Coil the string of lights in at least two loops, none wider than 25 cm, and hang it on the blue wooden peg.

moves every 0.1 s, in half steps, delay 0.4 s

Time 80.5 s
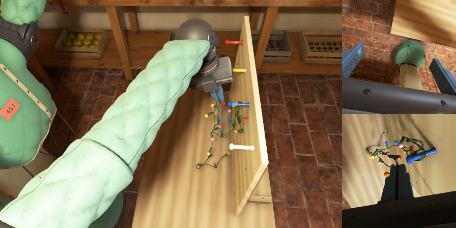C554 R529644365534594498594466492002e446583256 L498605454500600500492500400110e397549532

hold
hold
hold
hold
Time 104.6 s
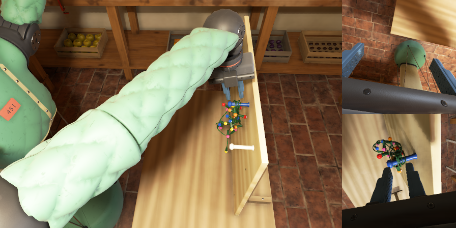C554 R536638365527596498596473492023e444572263 L498605454500600500492500400110e397548532

R438502502499500490500
R468502500
hold
R496498498
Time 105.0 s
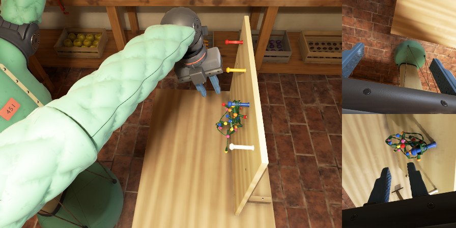C554 R517637366539592497592460493028e435565256 L498605454500600500492500400110e397548531

hold
hold
hold
R496496498
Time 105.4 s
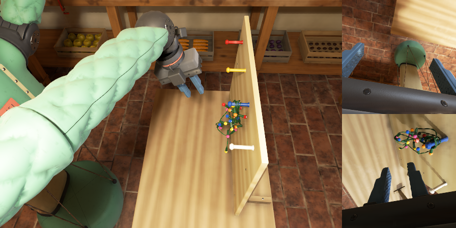C554 R511638366542591497590458493028e434564255 L499605454500600500492500400110e397548531

R496496500
hold
hold
hold
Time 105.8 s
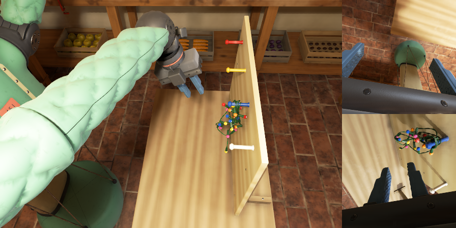C554 R511637366542591497590458493028e433564255 L498605454500600500492500400110e397548531

R483494483500500500512
R468492464500500500537
R448488437
R431486418500500500537e445506427
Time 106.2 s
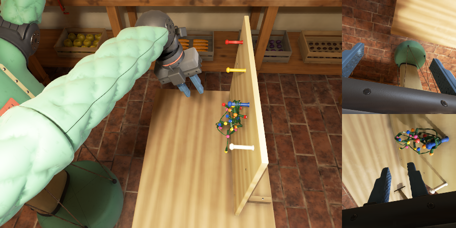C554 R511637366542591497590458493028e433564255 L498605454500600500492500400110e397548531

R420484409e433508418 L496496496
R422484413500500500514e433514420
R442490431e452520439
R461492454e470516462
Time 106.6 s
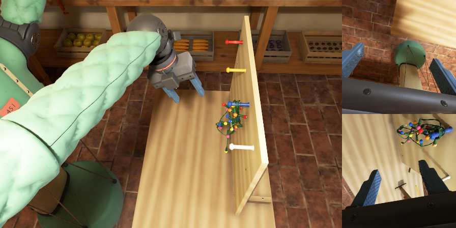C554 R504636358542591497590458493075e425564244 L498605454500600500492500400110e397548531

R481496477
hold
hold
L496496500
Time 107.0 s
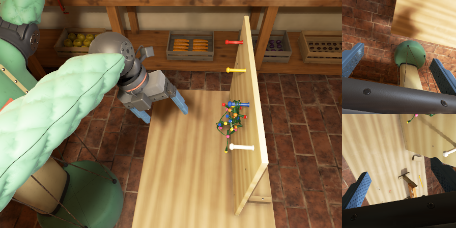C554 R490634342543590497590457493100e412567230 L498605454500600500492500400110e397549532

hold
hold
hold
R498498498
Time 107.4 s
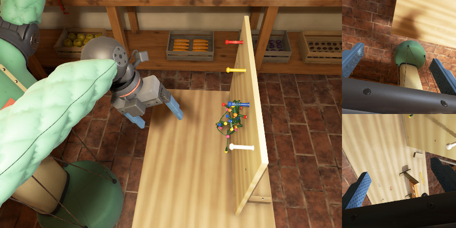C554 R489634340542591497590458493100e411567229 L499606454500600500492500400110e397549531

L498498498
hold
hold
hold
